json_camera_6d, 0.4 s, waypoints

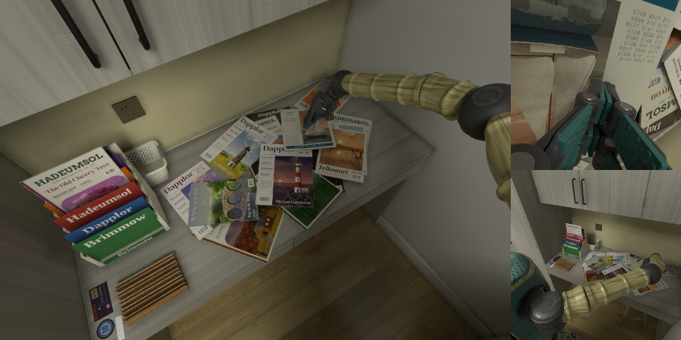R 218 -203 1148, -39 45 80, -91 -32 -27, 0. Base. Camera 909, -7 -56 -83
{"arm": {"position": [0.218, -0.203, 1.148], "rotation": [-0.133, 0.832, -0.538, -0.910, -0.318, -0.267], "gripper": 0.000}, "base": [0.000, 0.000, 0.000]}

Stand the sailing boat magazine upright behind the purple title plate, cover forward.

{"arm": {"position": [0.219, -0.200, 1.153], "rotation": [-0.133, 0.832, -0.538, -0.910, -0.318, -0.266], "gripper": 0.000}, "base": [0.000, 0.000, 0.000]}
